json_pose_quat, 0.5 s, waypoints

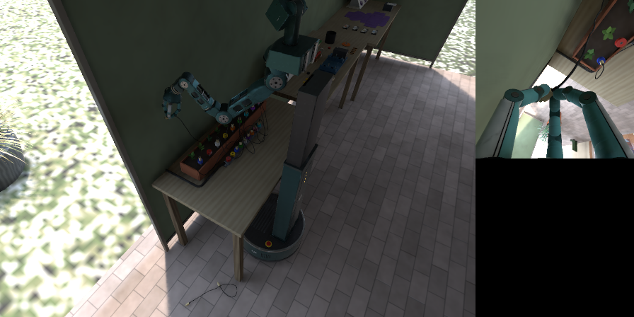R 557 274 1222, 11 32 -94, -99 3 -10, 5, tips 0 -18 153, 5 3 148, -7 4 149. Base. Camera -397 1081 2154, 37 -57 -73, -85 -53 -1
{"arm": {"position": [0.557, 0.274, 1.222], "rotation": [0.152, -0.693, 0.701, 0.077], "gripper": 0.005, "thumb": [0.000, -0.018, 0.153], "index": [0.005, 0.003, 0.148], "middle": [-0.007, 0.004, 0.149]}, "base": [0.000, 0.000, 0.000]}

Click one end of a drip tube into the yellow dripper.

{"arm": {"position": [0.553, 0.255, 1.365], "rotation": [0.273, -0.674, 0.661, 0.187], "gripper": 0.037, "thumb": [0.000, 0.020, 0.126], "index": [-0.027, -0.015, 0.115], "middle": [0.025, -0.015, 0.115]}}
